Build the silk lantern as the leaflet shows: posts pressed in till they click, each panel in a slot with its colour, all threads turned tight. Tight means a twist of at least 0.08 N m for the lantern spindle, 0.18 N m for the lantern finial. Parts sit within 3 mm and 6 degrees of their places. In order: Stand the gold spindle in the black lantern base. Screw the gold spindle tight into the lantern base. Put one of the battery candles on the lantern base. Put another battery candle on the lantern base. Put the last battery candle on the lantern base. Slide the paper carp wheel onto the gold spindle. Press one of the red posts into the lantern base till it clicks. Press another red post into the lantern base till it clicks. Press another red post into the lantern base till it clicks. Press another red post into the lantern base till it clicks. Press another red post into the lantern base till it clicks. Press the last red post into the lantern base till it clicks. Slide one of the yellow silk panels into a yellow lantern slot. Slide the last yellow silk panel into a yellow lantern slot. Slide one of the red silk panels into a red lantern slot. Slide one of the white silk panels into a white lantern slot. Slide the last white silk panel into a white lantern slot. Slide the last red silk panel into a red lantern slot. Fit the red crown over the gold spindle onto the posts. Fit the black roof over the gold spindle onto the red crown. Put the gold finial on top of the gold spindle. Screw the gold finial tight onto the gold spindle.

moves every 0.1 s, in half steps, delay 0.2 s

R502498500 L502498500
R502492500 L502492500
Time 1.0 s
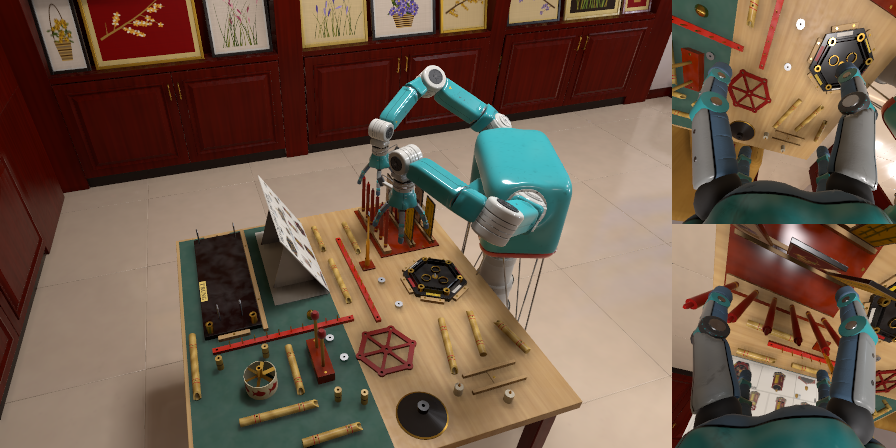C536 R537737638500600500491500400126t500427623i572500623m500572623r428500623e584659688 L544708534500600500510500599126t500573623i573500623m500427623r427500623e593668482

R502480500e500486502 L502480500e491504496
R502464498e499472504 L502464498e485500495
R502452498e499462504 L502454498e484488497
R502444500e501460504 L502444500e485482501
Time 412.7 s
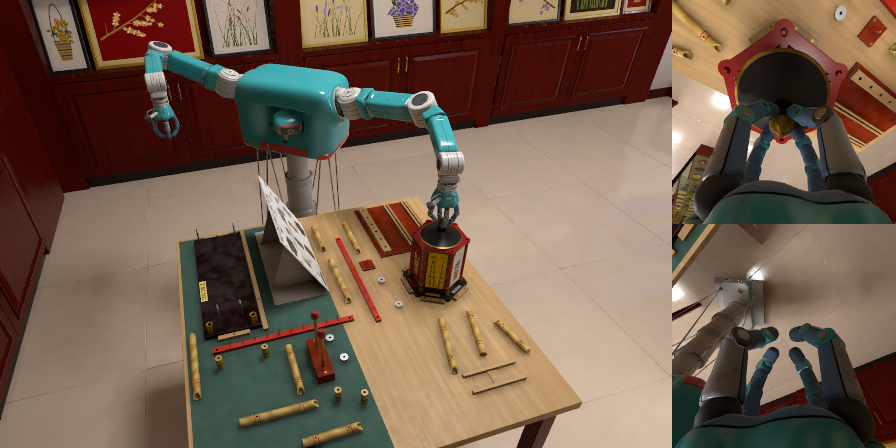C536 R331710688500600500455500589021t500483623i517500623m500517623r483500623e314653759 L580730564499600500400499505022t500513623i516500623m500478624r483500623e572664636

L506498495498618499500i481499489r520499489
L507498496498612499500i485499492m500525488r520499490
L507498496498572499500i487498493m500524488r521498489
Lt500492496i484498492m499525488r520498489
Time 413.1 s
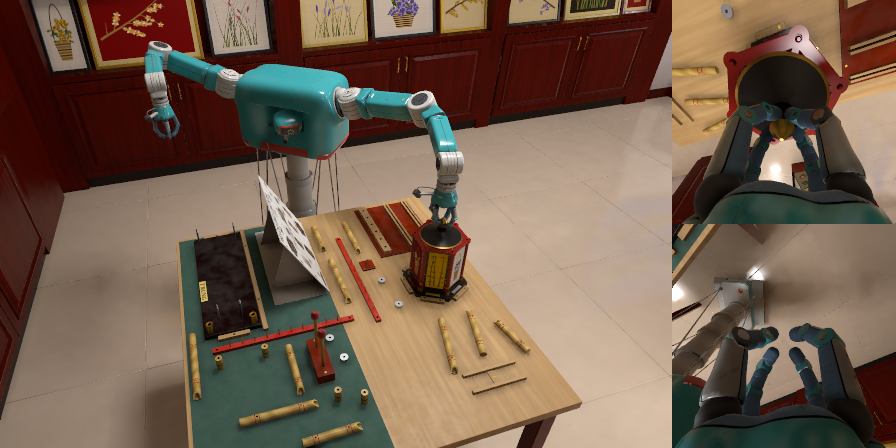C536 R331710688500600500455500589021t500483623i517500623m500517623r483500623e314653759 L581730565499600501447499585021t500511622i513500622m500477624r482500623e572664636

L500498492500508500500i481498490r521498488
Lt500490494i481497490m499523488r521497488
Li482497490m499523488r520497489
Li482497490m499523488r520497489
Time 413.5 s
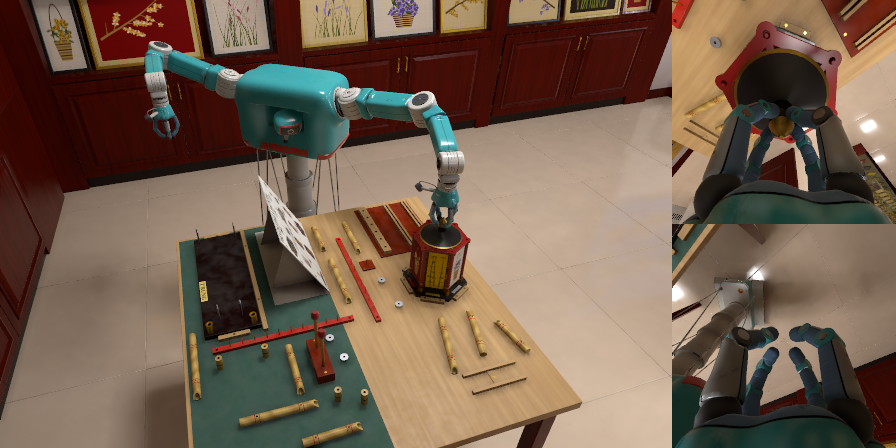C536 R331709688500600500455500589021t500483623i517500623m500517623r483500623e314653759 L581730565499600502466498594021t500512623i516500623m500478624r482500623e572665636

Lt500490495i482496490m499523488r520497489
Lt500492496i486497493m499518491r515497492
L500498494498498501500t500497499i495499498m500506498r506499498
Lt500501500i501500500m500499500r499500500
L500498494498498499500t500502500i502500500m500498500r498500500
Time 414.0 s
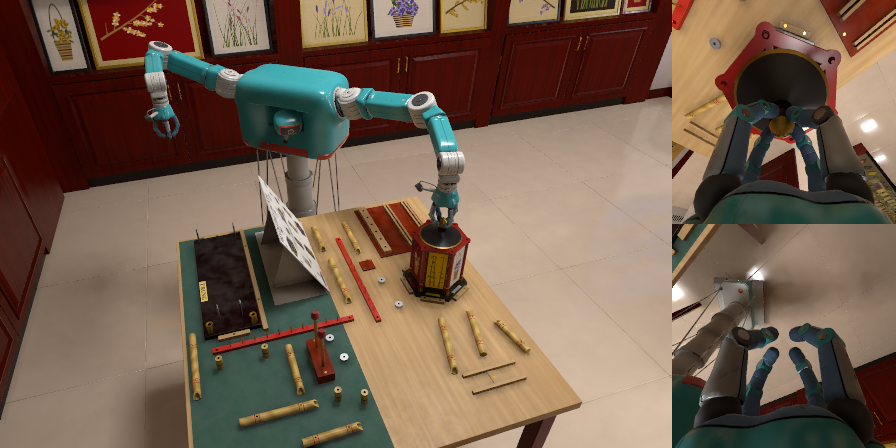C536 R331709688500600500455500589021t500483623i517500623m500517623r483500623e314653759 L581730565499600501466498594021t500513623i516500623m500478624r482500623e572665636

L500498494498488499500t500503500i503500500m500497500r497500500
L501498496498450499500t500503499i504500500m500495500r497500499
L501498498500410500500t500509499i507500500m500495500r493500499
L500498500500392500500t500510499m500498500r495500500
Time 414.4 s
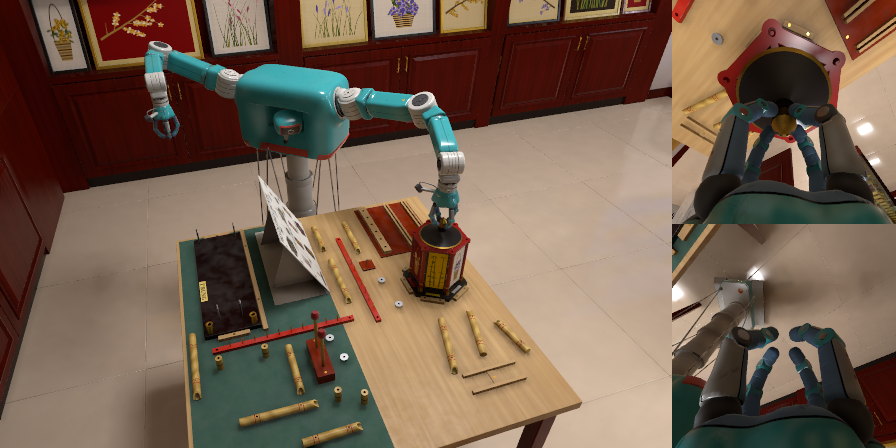C536 R331709688500600500455500589021t500483623i517500623m500517623r483500623e314653759 L581730564499600500450499587029t500518623i519500623m500475624r478500623e572664636

L499498502500390500500t500507500m500501499r498500500
L499496502500388500500t500502500e498492499
L499496502500388500500t500497500i496500500m500505499r504500500
L500498500500388500500m500505500r504500500
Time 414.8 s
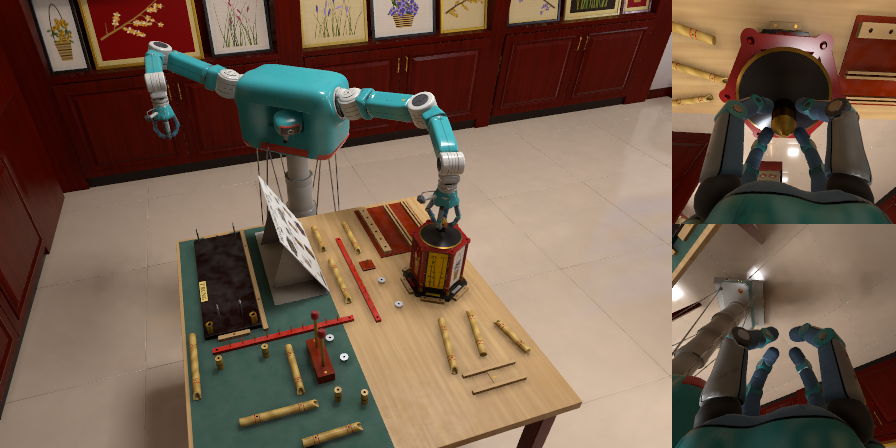C536 R331709688500600500455500589021t500483623i517500623m500517623r483500623e314653759 L581730564499600500403499523039t500526623i525500623m500474623r474500623e572664636

L501500502500396500500t500496500i495500500r504500500
L501498502500430500500t500496500i495500500m500504500r504500500
L501496502500470500500i495500500m500505500r504500500
L500498500500492500500t500496501i495500500m500505500r504500500
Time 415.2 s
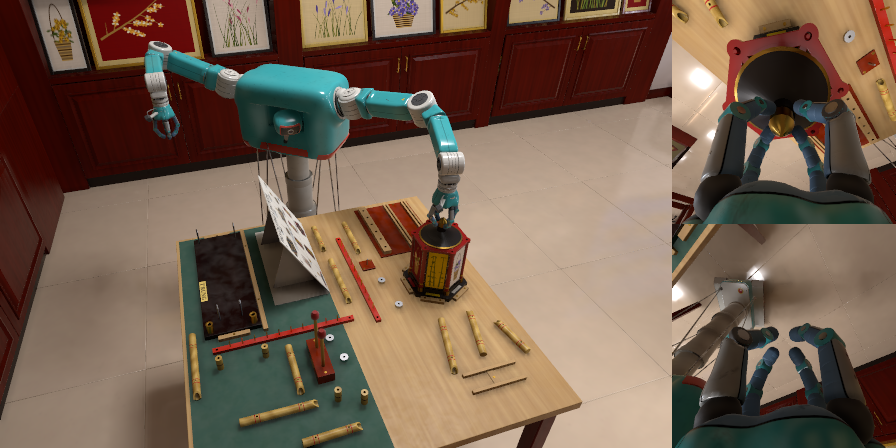C536 R331709688500600500455500589021t500483623i517500623m500517623r483500623e314653759 L581730564499600500411499454030t500522623i520500623m500478623r479500623e572663636

Lt500496501i500500499m500501500r505500500
L499498502500500500500t500496500i501500499m500500499r505500500
Lt500495500r499500500
Lt500495500r499500500
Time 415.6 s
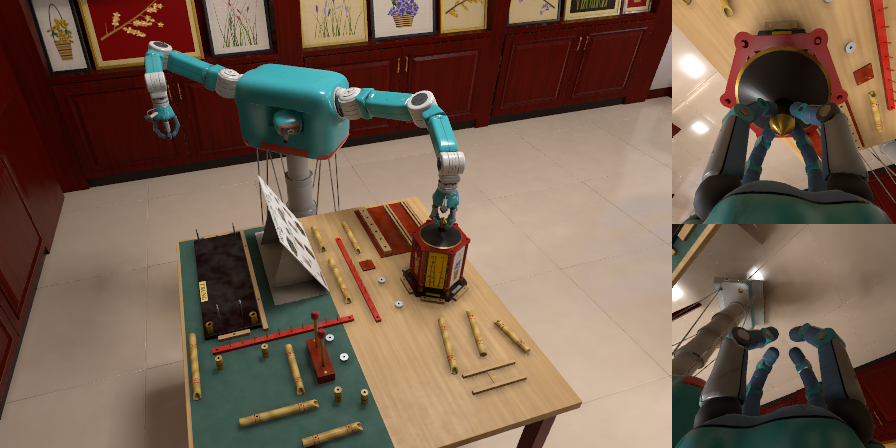C536 R331709688500600500455500589021t500483623i517500623m500517623r483500623e314653759 L581730564499600500413499451024t500517623i520500623m500479624r482500624e572663636

L500498500500508500500t500497498i495500498m500505498r506500497
L500498500500548500500t500493496i488500495m500513495r514500494
L501498502500592500500t500492495i485500494m500517493r516500493
L502496501500612500500t500491495i485500494m500517493r515500493
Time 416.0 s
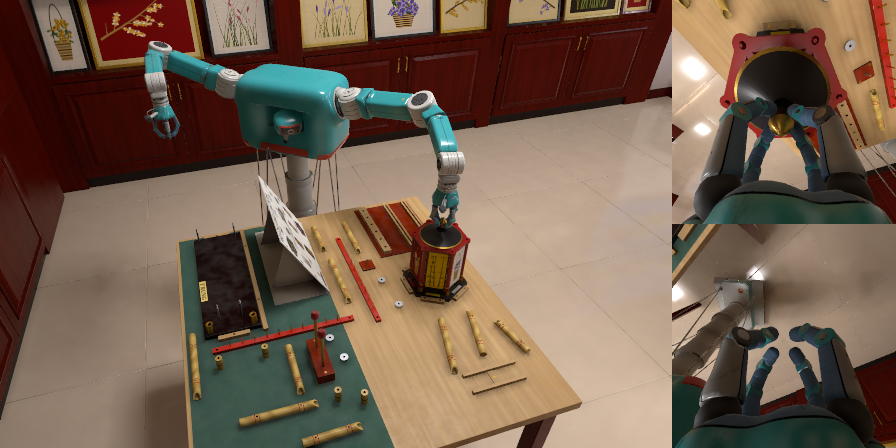C536 R331709688500600500455500589021t500483623i517500623m500517623r483500623e314653759 L581730564499600500407499464022t500515623i519500623m500479623r483500623e572664636

L502496501498616499500t500490494i484500492m500519491r516500492e501498498
L502498494498618501500t500490494i479500489m500520490r516500491
L499498496499618502500t500488494m500521489r518500490
L499498498500620500500i482499491m500520490r520499489
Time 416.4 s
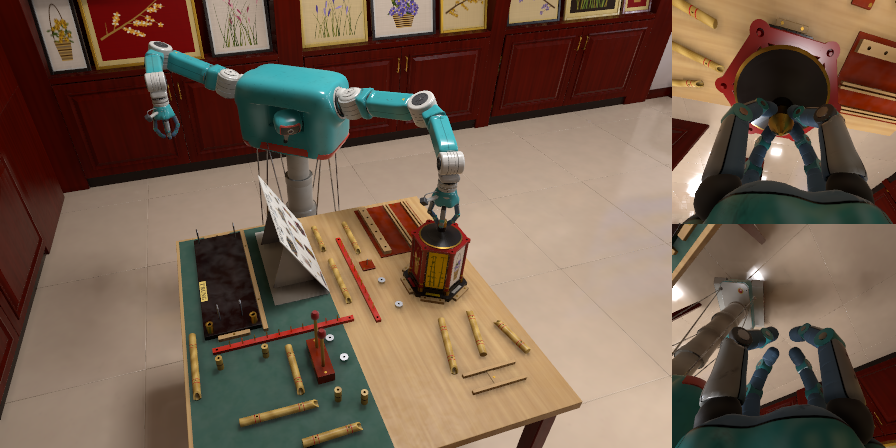C536 R331709688500600500455500589021t500483623i517500623m500517623r483500623e314653759 L581730565499600500411499546021t500515622i518500622m500481623r484500623e572664636

L499498496498612501500i483499491
L500498494498572501500
hold
hold
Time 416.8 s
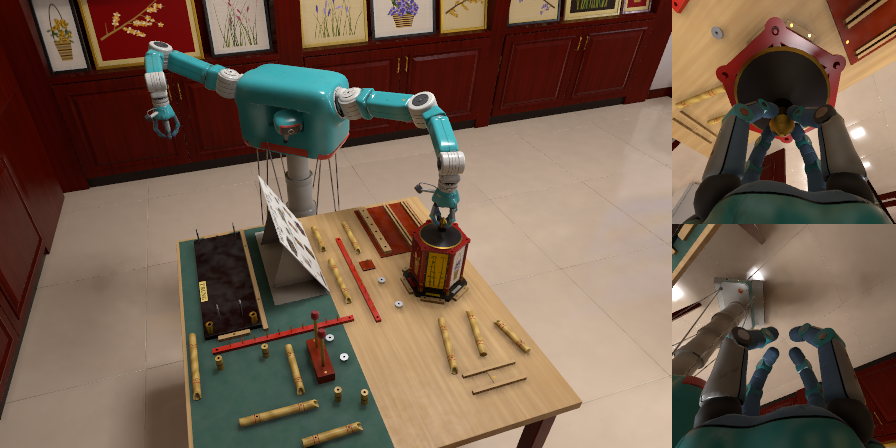C536 R331709688500600500455500589021t500483623i517500623m500517623r483500623e314653759 L582730565499600501464499593020t500515623i517500622m500481623r483500623e572665636

hold
Lt500491495i487499494m500515493r516499492
L497498497500500500500t500497499i496500498m500505498r506500498
L497498497500498500500t500501500i501500500m500499500r499500500
L497496497500496500500t500502500i502500500m500498500r498500500
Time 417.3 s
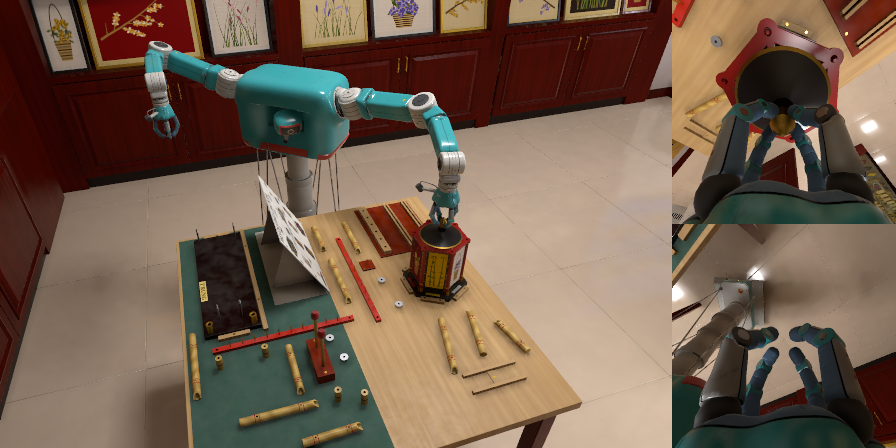C536 R331709688500600500455500589021t500483623i517500623m500517623r483500623e314653759 L581730565499600501465499594021t500515623i517500622m500481623r483500623e572665636

L499482498t500503500i503500500m500497500r498500500
L498464499498498499500t500499499i501500500m500500499r502500499
L497442503498488499500t500504499i505500500m500496500r497500499
L495432511500472500500t500514500i513500501m500488500r488500499
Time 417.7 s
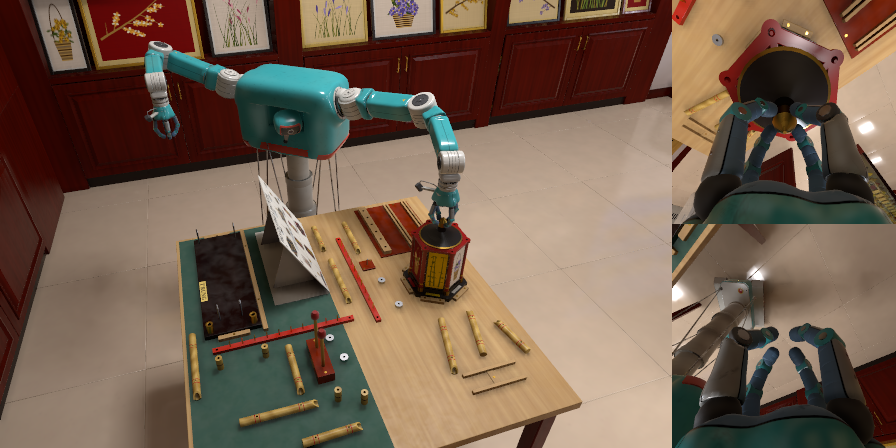C536 R331709688500600500455500589021t500483623i517500623m500517623r483500623e314653759 L581726564499600500463499593027t500518623i520500622m500478623r479500624e572664636

L492448521500446500500t500522501i522500501m500479501r479500500
L486470527500420500500t500519500i518500500m500483500r482500500
L485482531501408502500t500511500i511500500m500490500r488500500
L484484533501406502500i505500500
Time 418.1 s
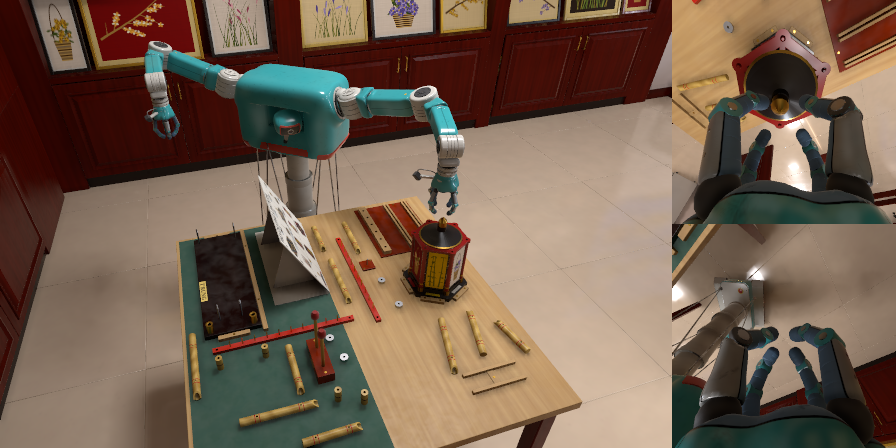C536 R331709688500600500455500589021t500483623i517500623m500517623r483500623e314653759 L579716568500600500431500572062t500537623i537500623m500462624r464500623e575659641

L482484532500406500500
L482484532500406500500
L483484530500404500500
L483486530502404501500
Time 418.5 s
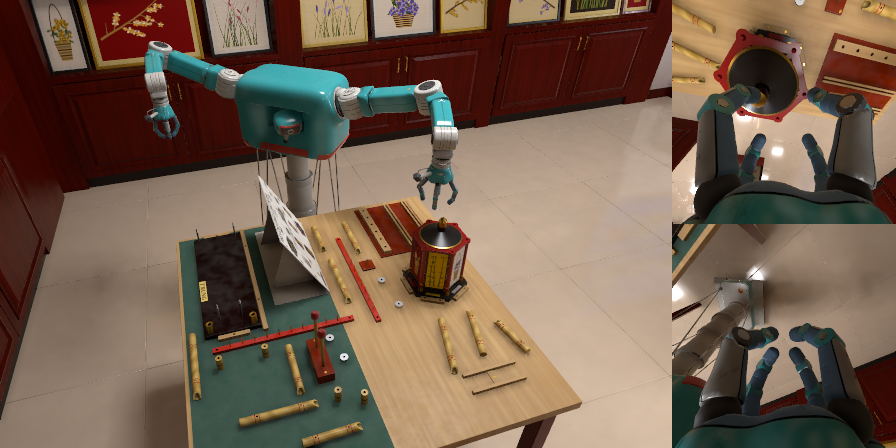C536 R331709688500600500455500589021t500483623i517500623m500517623r483500623e314653759 L575713575499600500401499511069t500541623i541500623m500459623r459500623e579657648

L483486530502406501500
L483484530500406500500
L483484530500406500500
L485486531500412500500
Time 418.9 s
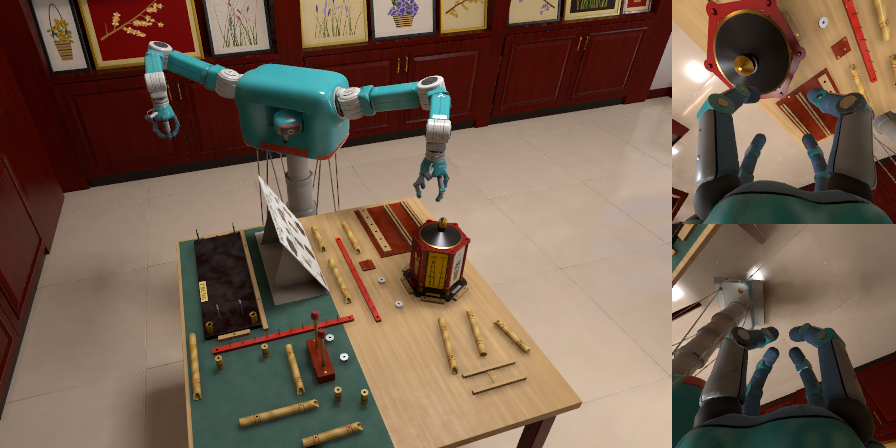C536 R331709688500600500455500589021t500483623i517500623m500517623r483500623e314653759 L572710581500600500418500443069t500541623i541500623m500459623r458500623e581656654

L489488524502432501500
L492490514502454501500
L496494507500476500500
hold
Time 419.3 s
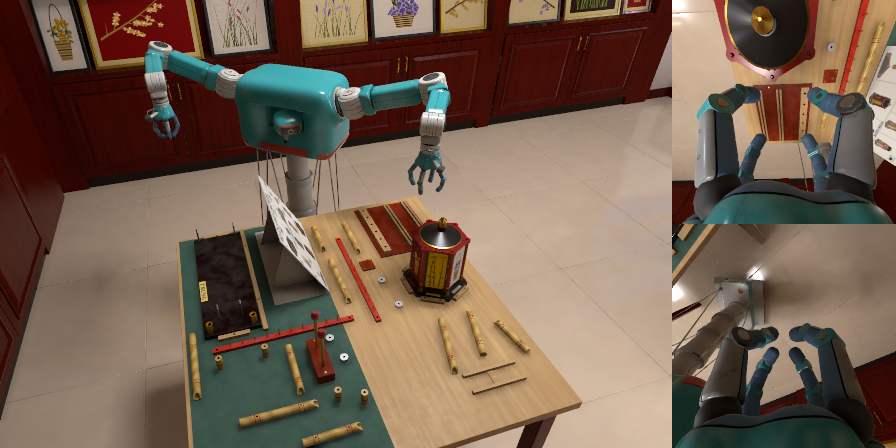C536 R331709688500600500455500589021t500483623i517500623m500517623r483500623e314653759 L569708586500600500457500410069t500541623i541500623m500459623r458500623e583655658

hold
hold
hold
hold
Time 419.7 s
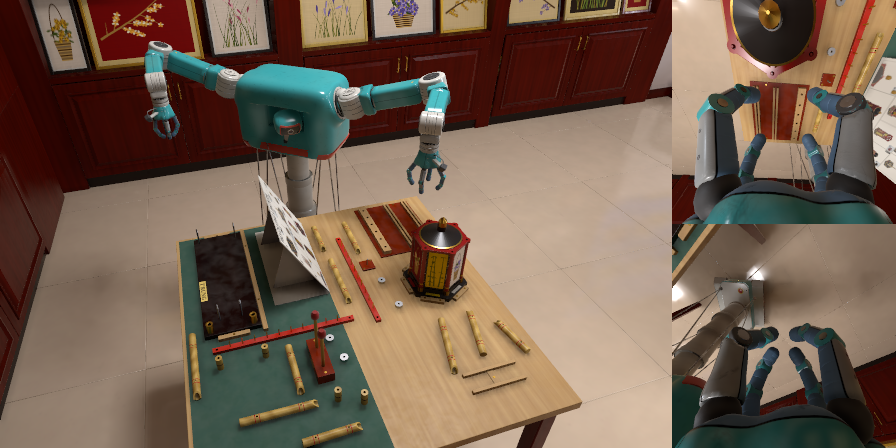C536 R331709688500600500455500589021t500483623i517500623m500517623r483500623e314653759 L569707586500600500460500408069t500541623i541500623m500459623r458500623e583655658

hold
hold
hold
hold
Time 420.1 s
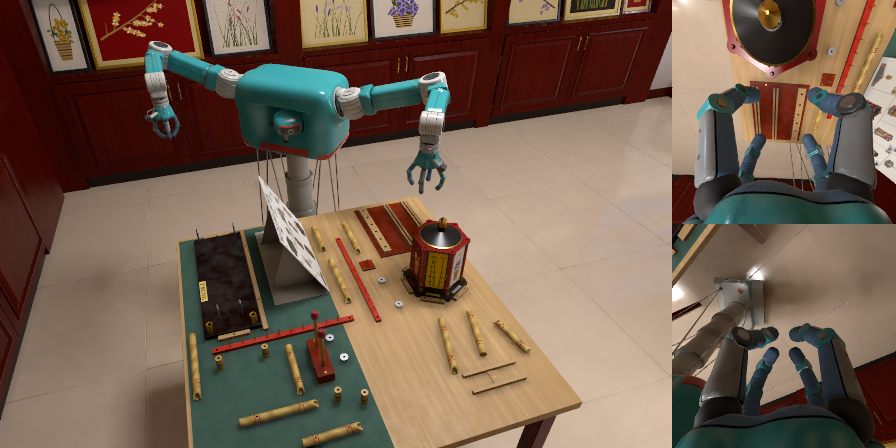C536 R331709688500600500455500589021t500483623i517500623m500517623r483500623e314653759 L569708586500600500460500409069t500541623i541500623m500459623r458500623e583655658

hold
hold
hold
hold
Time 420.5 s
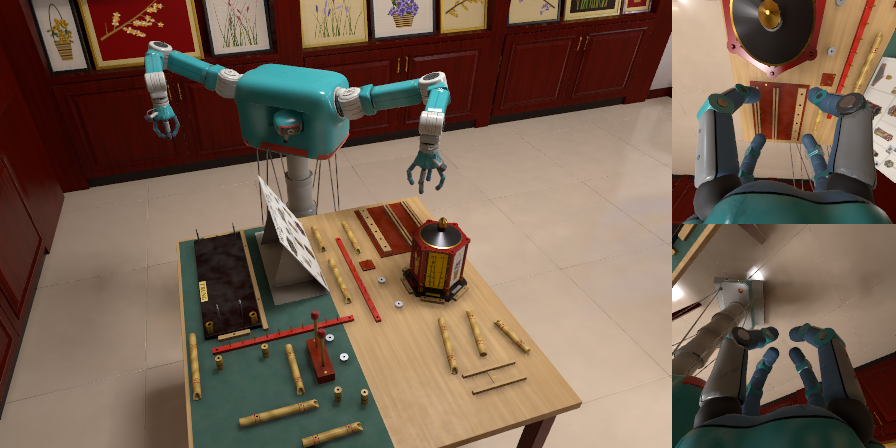C536 R331709688500600500455500589021t500483623i517500623m500517623r483500623e314653759 L569708586500600500460500409069t500541623i541500623m500459623r458500623e583655658

done
